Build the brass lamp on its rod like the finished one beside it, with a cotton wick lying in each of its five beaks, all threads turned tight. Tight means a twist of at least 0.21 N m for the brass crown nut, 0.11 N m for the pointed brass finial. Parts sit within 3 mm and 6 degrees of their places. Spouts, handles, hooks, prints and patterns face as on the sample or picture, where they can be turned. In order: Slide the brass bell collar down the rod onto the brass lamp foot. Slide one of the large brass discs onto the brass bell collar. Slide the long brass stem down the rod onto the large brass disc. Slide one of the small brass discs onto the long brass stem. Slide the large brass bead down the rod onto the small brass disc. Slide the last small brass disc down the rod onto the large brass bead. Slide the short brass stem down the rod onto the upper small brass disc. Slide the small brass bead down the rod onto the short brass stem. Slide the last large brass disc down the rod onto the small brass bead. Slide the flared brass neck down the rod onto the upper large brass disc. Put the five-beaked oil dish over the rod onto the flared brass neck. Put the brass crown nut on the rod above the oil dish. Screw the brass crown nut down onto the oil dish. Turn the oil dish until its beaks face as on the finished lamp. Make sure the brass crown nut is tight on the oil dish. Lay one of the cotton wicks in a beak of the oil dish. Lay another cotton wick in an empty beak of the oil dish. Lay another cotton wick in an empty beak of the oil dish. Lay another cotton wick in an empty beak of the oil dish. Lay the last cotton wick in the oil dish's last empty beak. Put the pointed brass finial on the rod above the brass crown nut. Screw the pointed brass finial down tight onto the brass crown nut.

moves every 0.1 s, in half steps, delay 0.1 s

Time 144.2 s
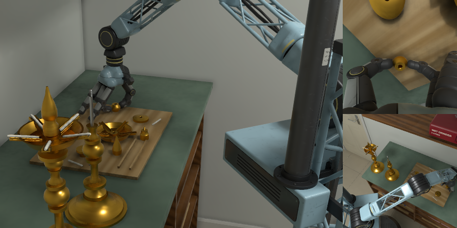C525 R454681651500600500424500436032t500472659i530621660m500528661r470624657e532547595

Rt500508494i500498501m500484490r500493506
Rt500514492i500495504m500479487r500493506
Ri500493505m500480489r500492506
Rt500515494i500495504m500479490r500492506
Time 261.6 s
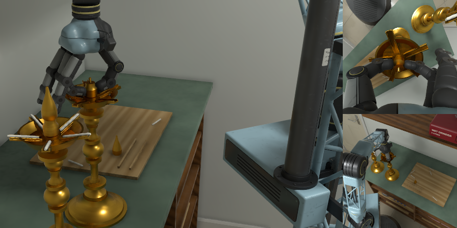C525 R456603503500600500416500446023t500473657i530598675m500520659r470600674e560484517

R501500499500572500500t500514494r500496502
R501498499500576500500
R501498499500576500500
R501498499500574500500
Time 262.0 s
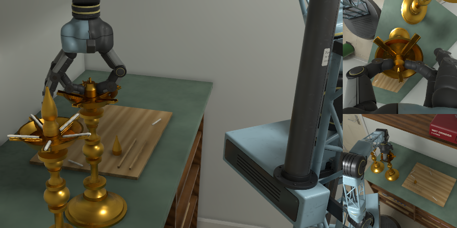C525 R456603503500600500401500489023t500474657i530595676m500520659r470596676e560484515

R501498499500560500500
R501500499500542500500
R501500496500522500500
R501498496500508500500
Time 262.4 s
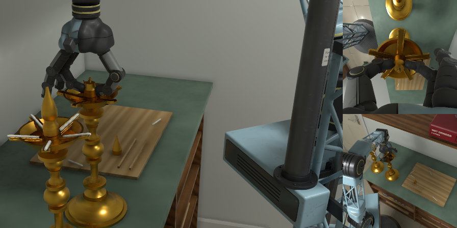C525 R456603504500600500405500532023t500474657i530595676m500520660r470595677e560484513

hold
hold
R500500497500510500500
R500500497500526500500
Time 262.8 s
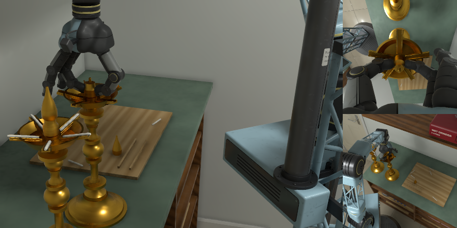C525 R456603504500600500407500537023t500474657i530595676m500520660r470595677e560484513

R501498496500546500500
R501498496500564500500
R501500496500574500500
R501500496500576500500
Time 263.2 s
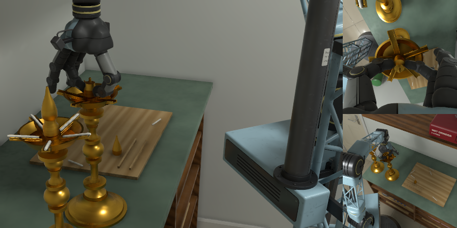C525 R456603504500600500423500564023t500474657i530595676m500521660r470595677e560484512

R501498496500576500500
R501498496500572500500
R500500494500556500500
R500500494500536500500
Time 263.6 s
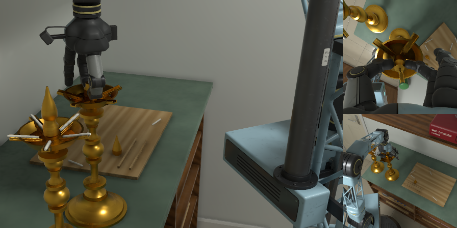C525 R456603504500600500473500596023t500475657i530595676m500521660r470595677e561483510

R499500496499518499500
hold
hold
R500500494500534500500
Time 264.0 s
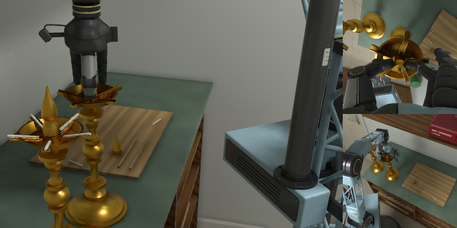C525 R456603504500600500485500599023t500475657i530595676m500521660r470595677e560483510

R500500494500568500500
R500500494500556500500
R501500496500524500500
hold
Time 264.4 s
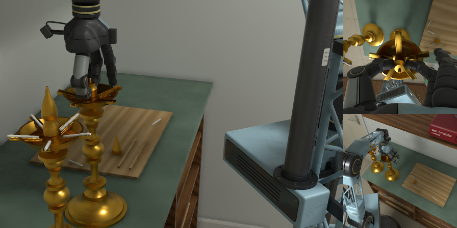C525 R456603504500600500518500598023t500475657i530595676m500521660r470595677e560483509

hold
R503500494500536500500
R503500494500568500500
R503500494500556500500
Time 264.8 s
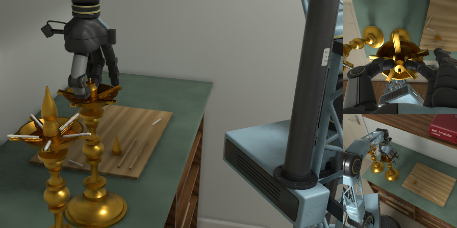C525 R456603504500600500528500596023t500475657i530595676m500521660r470595677e560483508

R503500494500524500500
hold
hold
R500500494500536500500
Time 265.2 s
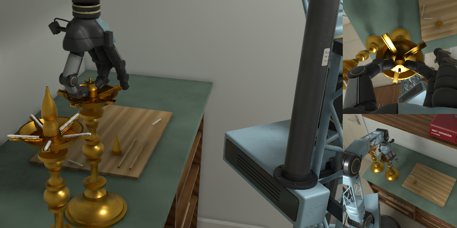C525 R456603504500600500551500586023t500475657i530595676m500522660r470595677e560483507

R500500494500570500500
R502500493500558500500
R503500492
hold
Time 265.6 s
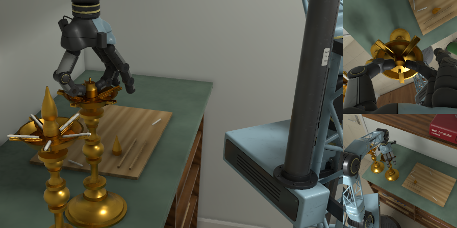C525 R456603504500600500577500563023t500476657i530595676m500522661r470595677e560483506

R503500492500502500500
hold
R503500492500500500500
hold
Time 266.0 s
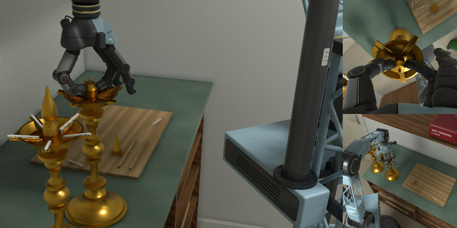C525 R456603504500600500578500563023t500476657i530595676m500522661r470595677e560483506

R503500492500502500500
R502500490500528500500
R502500490500562500500
R502500490500560500500t500510495m500476486
R502502490500530500500
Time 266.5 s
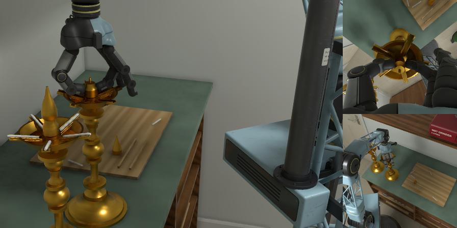C525 R456603504500600500592500539022t500476657i530595676m500521660r470595677e560483506

R500502492500508500500
R497500491
Rm500477487
Rt500505498m500488494
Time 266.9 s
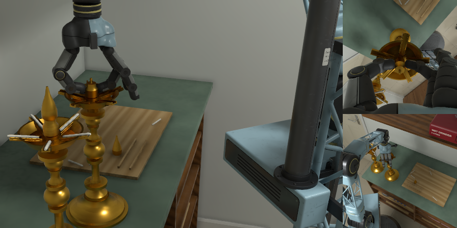C525 R457603504500600500595500533022t500476657i530595676m500522661r470595677e561483505

Rt500499500m500499500
Rm500500501
Rm500499500
Rt500498500m500498499
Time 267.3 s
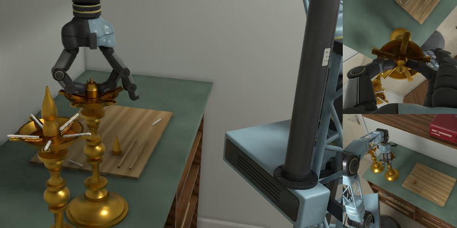C525 R456603503500600500595500532027t500476657i530595676m500526662r470595677e561483505

Rt500497500m500498498
Rt500494501i500504498m500502498r500504498
Rt500491501i500515492m500506497r500516491
Rt500489504i500517491m500510498r500522486
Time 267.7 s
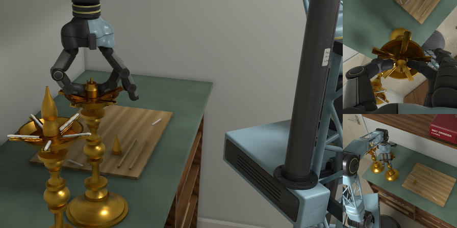C525 R456603503500600500595500532035t500471657i530599674m500529661r470599674e560483505

Rt500492503i500516490m500510500r500521486
Rt500495501i500516489m500505501r500514490
Rt500498500i500513490m500500501r500509494
Rm500498501r500505496
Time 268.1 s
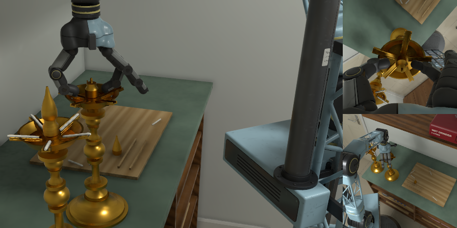C525 R456603503500600500595500533050t500463659i530620661m500537661r470622660e560483505

Rr500503497
Ri500502498
Rr500504496
R500494500
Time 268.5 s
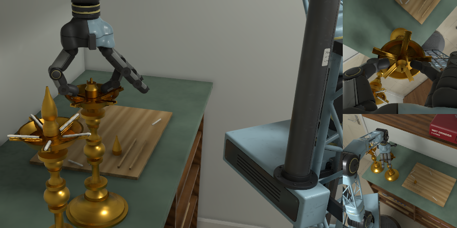C525 R456603503500600500595500533049t500463659i530624657m500535661r470620661e560483505

R500486500
R503474500
R503462500
R500462500
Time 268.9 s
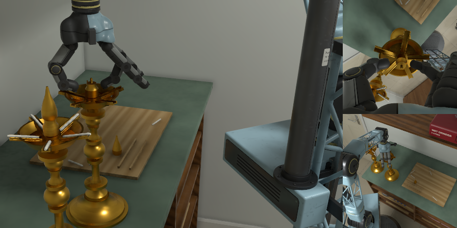C525 R456599503500600500595500533049t500463659i530625657m500535661r470621660e562483505

R500470500
R500484500
R500492500
hold
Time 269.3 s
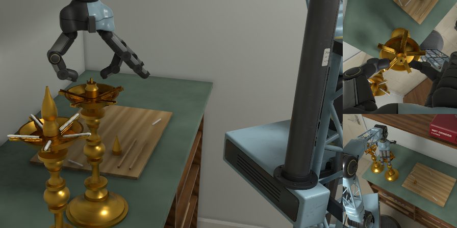C525 R456593503500600500595500533049t500463659i530625657m500535661r470621660e564482505

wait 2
Rt500499501m500501501
Rt500496506m500504506
Rt500494510m500507511
Rt500491514m500508514
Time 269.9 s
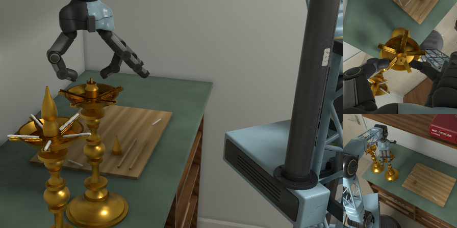C525 R456593503500600500595500533052t500462661i530625657m500537663r470621660e564482505

Rt500490511m500506509
Rt500489507m500510506
Rt500489502m500512502
Rt500489500m500513501
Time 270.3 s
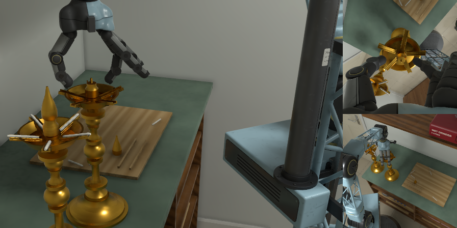C525 R456593503500600500595500533078t500448676i530625657m500549677r470621660e564482505

Rt500488500m500512501
Rt500488500m500512500
Rt500488500m500512500
Rt500486500m500512500
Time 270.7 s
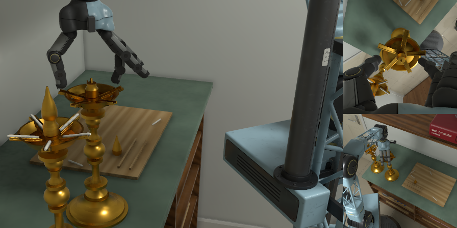C525 R456593503500600500595500533104t500436676i530625657m500563678r470621660e564482505

Rt500488500m500512500
Rt500488500m500511500
Rt500488500m500511500
Rt500488500m500511500
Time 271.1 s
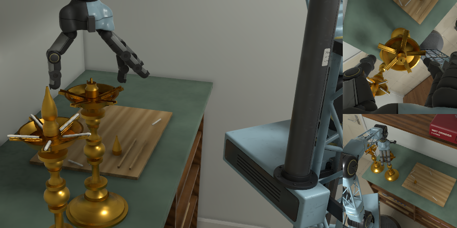C525 R456593503500600500595500533136t500420676i530625657m500579678r470621660e564482505

Rm500510500
hold
Rt500496500m500502500
R501498501500494500500t500505500m500495500r500504497
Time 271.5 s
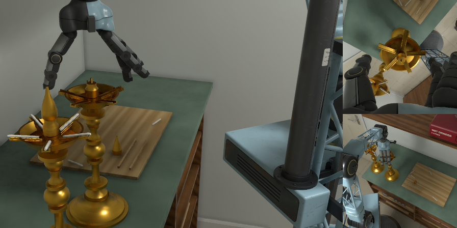C525 R456593503500600500595500533152t500410676i530625657m500591678r470621660e564482505

R501498501500482500500t500508500m500491500
R500500500500466500500t500511499m500489499
R501500499500446500500t500501500m500497501r500501499
R500500500500430500500t500508502i500495504m500485503r500496503
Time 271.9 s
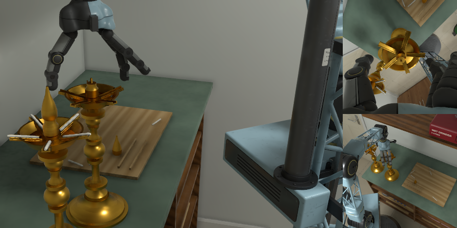C525 R456593503500600500587500549138t500418676i530625657m500580678r470624657e564482506

R501500501500420500500t500498500i500500501m500498500r500500499
R500500500500416500500t500502499i500501499r500501499
R500500500501414501500t500499499i500502498m500503499
R500498500501414501500t500510502i500497503m500486502r500498503
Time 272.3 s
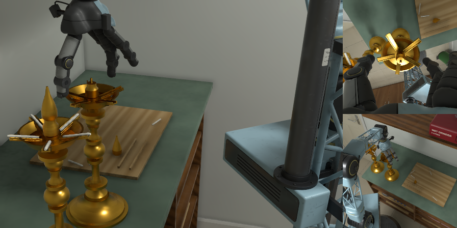C525 R456593503500600500544500590134t500419677i530624658m500577679r470624657e564482508

R503498500500414500500t500501499i500501500m500501499r500501500
R501500501500416500500t500505500i500499501m500495500r500499501
R500500500500416500500t500497498i500502498m500508498r500501499e500500500
R500500500500414500500r500501499
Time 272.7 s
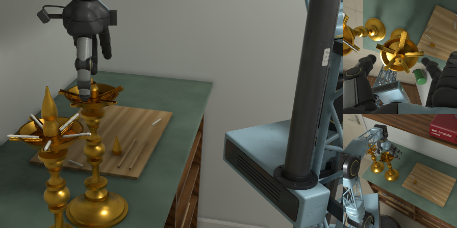C525 R456593503500600500482500598125t500423677i530622659m500572679r470623659e564482509

R501500499500414500500i500505496
R501500501500416500500
R501498501500422500500i500503498
R500500500500430500500
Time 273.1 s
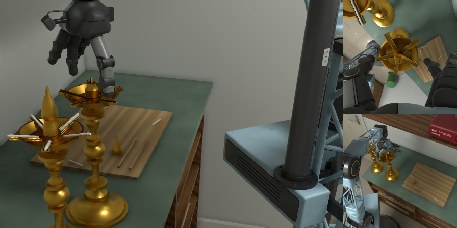C525 R456593503500600500433500574133t500421676i530624657m500577678r470623659e564482510

R500500500500448500500
R501502501500468500500
R503506500500486500500
R503514500
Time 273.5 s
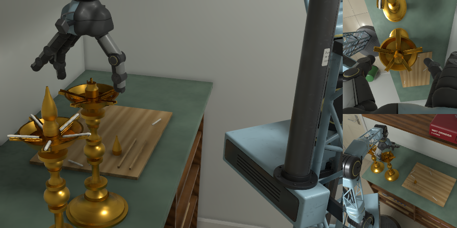C525 R456593503500600500409500541133t500421676i530624658m500577678r470623658e564482511

R503524500
R506528500
R506524500
R503516500
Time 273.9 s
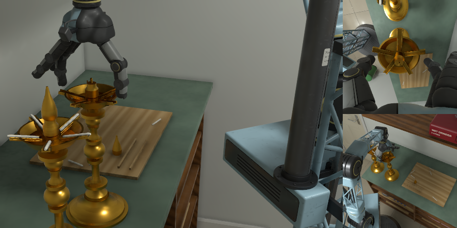C525 R457598503500600500409500540133t500421676i530624658m500577678r470623658e563483511

R503510500
hold
hold
R500498500
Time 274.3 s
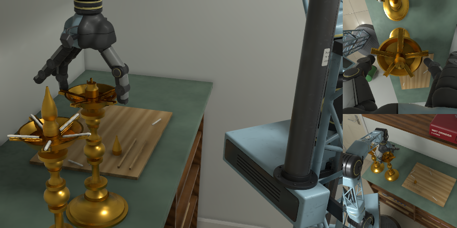C525 R457600503500600500409500541133t500421676i530624658m500577678r470623658e562483511

hold
Rt500501500
Rt500505500m500497500
Rt500508500m500493500
Rt500510500m500490500
Rt500509500m500489500
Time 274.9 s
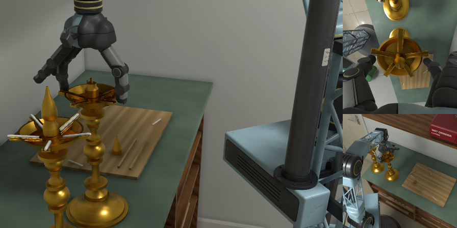C525 R457600503500600500409500541126t500424676i530624658m500574678r470623658e562483511

Rt500501501m500496500
Rt500505502i500499501m500486501r500499500
Rt500515503i500495504m500471501r500496503
Rt500524502i500491507m500461499r500493506
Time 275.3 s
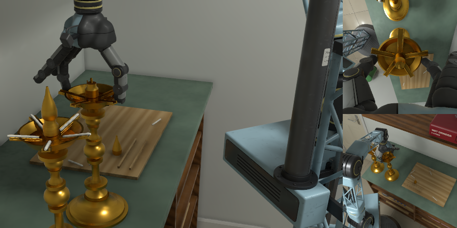C525 R457600503500600500409500541117t500427676i530623658m500568678r470621660e562483511

Ri500492507r500493505
Rt500527500i500492506m500460497r500495504
Ri500492506r500495503
Rt500519500i500492505m500471498r500494504
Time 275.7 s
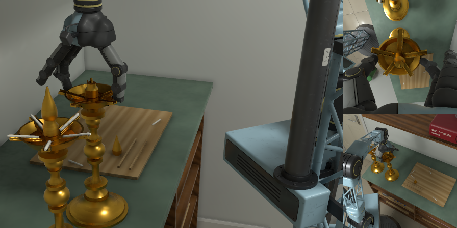C525 R457599503500600500409500541108t500431677i530615665m500562678r470612667e563483511

Rt500515499i500493504m500475497r500496503
R504516499503508500500t500505500i500494504m500485499r500494504
R504518499503520500500t500501500i500493504m500491500r500496502
R504520499500528500500t500498500i500494503m500495500r500499500
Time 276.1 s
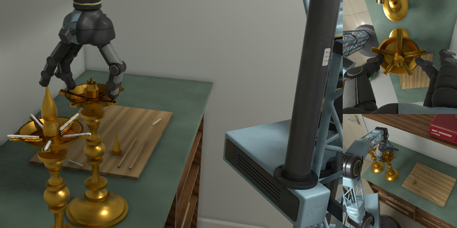C525 R457598503500600500410500544086t500444677i530605672m500553678r470606672e562483511

R504522499500530500500t500496500i500497501m500499500r500500499
R504522499501532499500t500494500m500501500r500499500
R504522499501532499500t500493500i500503498m500502500r500499500
R504522499500532500500t500492500i500507496m500503500r500503498
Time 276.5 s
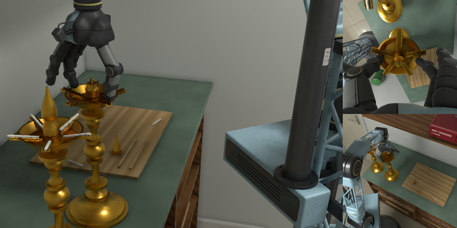C525 R457598504500600500422500562086t500444676i530601674m500554678r470604672e562483510

R504522499500532500500i500510494m500504501r500507495
R503522497503532500500t500491500i500511493m500504501r500510494
R503522497503532500500i500510494m500505501r500510494
R503522497501532499500i500508494r500508495
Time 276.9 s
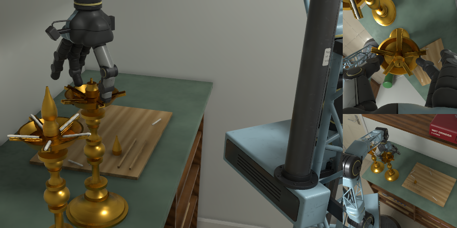C525 R457599504500600500437500578087t500444676i530611667m500554677r470612667e563483510

R503522497501532499500i500506496r500505496
R503522497501534499500i500505496r500504497
R501522496500534500500m500505501r500504497
R501522496500532500500t500490500i500505495
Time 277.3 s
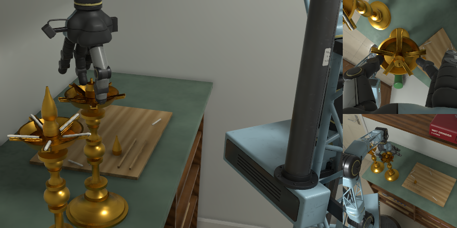C525 R457599504500600500457500590087t500444676i530619662m500554677r470619662e563483509

R501522496501532499500r500503498
R500522497501532499500
R500522497501532499500i500504496
R500522497500534500500
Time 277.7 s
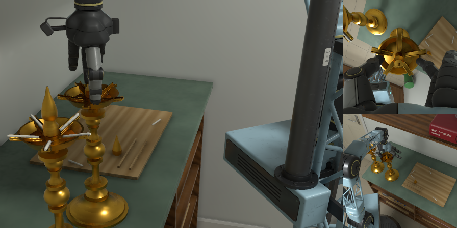C525 R457599504500600500475500597088t500444676i530618663m500554677r470622660e563483509

R500522497500534500500
R499522496501532499500
R499522496500532497500i500506495r500502498
R499522496500532497500
